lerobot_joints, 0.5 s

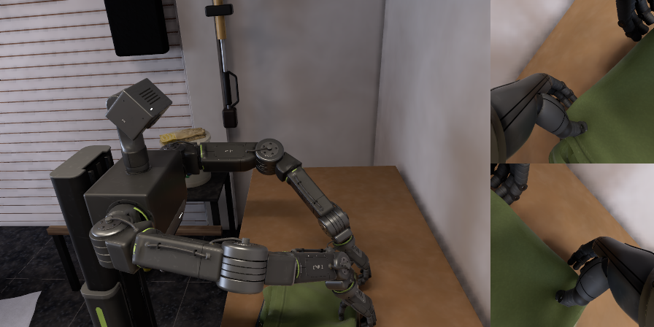R joints 94 17 -125 72 77 -45 67, 621 -91 51, -20 0 -98, 98 1 -20, 44, tips 12 8 104, 18 65 105, 4 65 105, -11 65 102, -23 67 92. L joints 91 14 -121 65 81 -45 54, 633 62 51, -19 3 -98, -97 15 19, 34, tips 13 -16 105, 18 -63 105, 3 -63 105, -11 -63 102, -23 -65 92. Torso joints 695. Base. Camera 505 -850 888, -17 89 -43, 99 15 -8
{"right_j1.pos": 93.6, "right_j2.pos": 17.4, "right_j3.pos": -124.9, "right_j4.pos": 72.3, "right_j5.pos": 77.5, "right_j6.pos": -45.1, "right_j7.pos": 66.6, "right_grip.pos": 55, "right_thumb_x.pos": 11.6, "right_thumb_y.pos": 8.2, "right_thumb_z.pos": 103.7, "right_index_x.pos": 17.5, "right_index_y.pos": 64.7, "right_index_z.pos": 105.5, "right_middle_x.pos": 3.6, "right_middle_y.pos": 64.7, "right_middle_z.pos": 105.4, "right_ring_x.pos": -10.9, "right_ring_y.pos": 65.0, "right_ring_z.pos": 102.3, "right_little_x.pos": -23.2, "right_little_y.pos": 66.9, "right_little_z.pos": 91.8, "left_j1.pos": 90.5, "left_j2.pos": 13.7, "left_j3.pos": -120.8, "left_j4.pos": 65.3, "left_j5.pos": 80.9, "left_j6.pos": -44.6, "left_j7.pos": 53.6, "left_grip.pos": 43, "left_thumb_x.pos": 12.7, "left_thumb_y.pos": -15.6, "left_thumb_z.pos": 104.6, "left_index_x.pos": 17.9, "left_index_y.pos": -62.9, "left_index_z.pos": 105.2, "left_middle_x.pos": 3.4, "left_middle_y.pos": -62.6, "left_middle_z.pos": 105.2, "left_ring_x.pos": -10.8, "left_ring_y.pos": -63.0, "left_ring_z.pos": 102.1, "left_little_x.pos": -23.0, "left_little_y.pos": -64.8, "left_little_z.pos": 92.3, "t1.pos": 695.1, "forward.pos": 0.0, "left.pos": 0.0, "turn_left.pos": 0.0}

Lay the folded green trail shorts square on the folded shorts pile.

{"right_j1.pos": 91.9, "right_j2.pos": 19.0, "right_j3.pos": -124.2, "right_j4.pos": 75.7, "right_j5.pos": 61.0, "right_j6.pos": -43.4, "right_j7.pos": 78.8, "right_grip.pos": 98, "right_thumb_x.pos": 12.5, "right_thumb_y.pos": -11.8, "right_thumb_z.pos": 102.8, "right_index_x.pos": 17.6, "right_index_y.pos": 82.1, "right_index_z.pos": 105.5, "right_middle_x.pos": 3.6, "right_middle_y.pos": 82.1, "right_middle_z.pos": 105.4, "right_ring_x.pos": -10.9, "right_ring_y.pos": 82.8, "right_ring_z.pos": 102.4, "right_little_x.pos": -23.1, "right_little_y.pos": 80.1, "right_little_z.pos": 89.4, "left_j1.pos": 90.2, "left_j2.pos": 14.7, "left_j3.pos": -122.7, "left_j4.pos": 68.9, "left_j5.pos": 66.9, "left_j6.pos": -39.2, "left_j7.pos": 66.4, "left_grip.pos": 81, "left_thumb_x.pos": 12.8, "left_thumb_y.pos": 3.9, "left_thumb_z.pos": 103.7, "left_index_x.pos": 18.0, "left_index_y.pos": -79.1, "left_index_z.pos": 105.2, "left_middle_x.pos": 3.4, "left_middle_y.pos": -79.1, "left_middle_z.pos": 105.3, "left_ring_x.pos": -10.9, "left_ring_y.pos": -79.4, "left_ring_z.pos": 102.1, "left_little_x.pos": -23.1, "left_little_y.pos": -80.3, "left_little_z.pos": 89.6, "t1.pos": 698.5, "forward.pos": 0.1, "left.pos": 0.0, "turn_left.pos": 0.0}
